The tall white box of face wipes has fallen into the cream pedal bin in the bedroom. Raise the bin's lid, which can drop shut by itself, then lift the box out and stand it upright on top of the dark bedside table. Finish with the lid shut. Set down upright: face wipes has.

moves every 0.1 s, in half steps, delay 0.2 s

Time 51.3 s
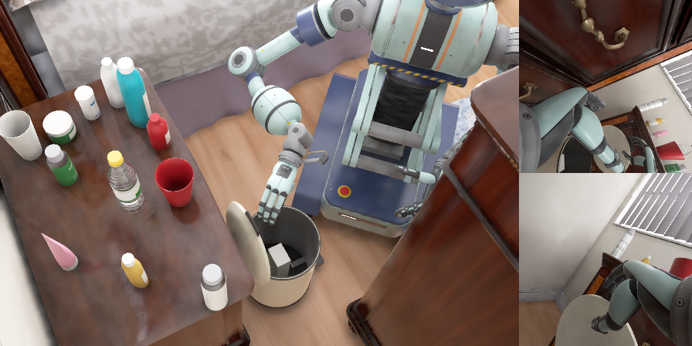C561 R517856413474580446462440430060t515509624i521584626m504584625r488584622e501847529 L600841424400493497499475597096t515512623i521394624m504394625r487393622e706874496

R515578510523526485500
R517580511525524486500
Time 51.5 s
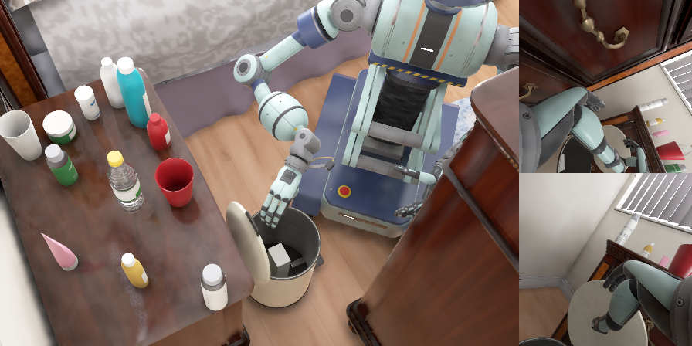C561 R519864414475585455452448429060t515509624i521584626m504584625r488584622e505850526 L600841424400493497499475597096t515512623i521394624m504394625r487393622e706874497

R517580511523524483500
R517578513523524485500
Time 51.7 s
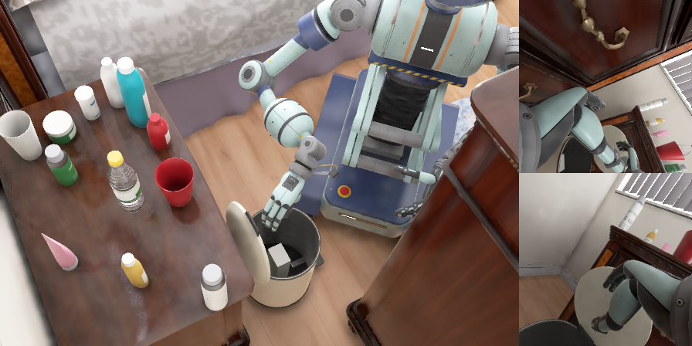C561 R521873415476590464443457430060t515509624i521584626m504584625r488584622e509854523 L600841424400493497499475597096t515512623i521394624m504394625r487393622e706874497

R515570512520522486500e540522468
R512556509517516489500
